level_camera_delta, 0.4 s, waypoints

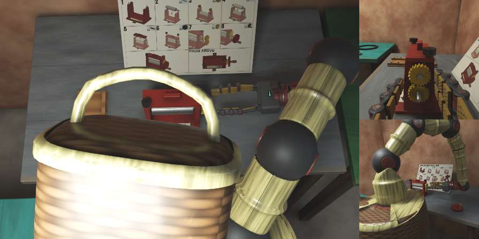R 119 1301 604, -99 14 -3, -4 -7 100, 52. Base. Camera 1414, 0 92 39, 100 0 0

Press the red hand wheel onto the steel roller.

R581496483486505451548 B500500500
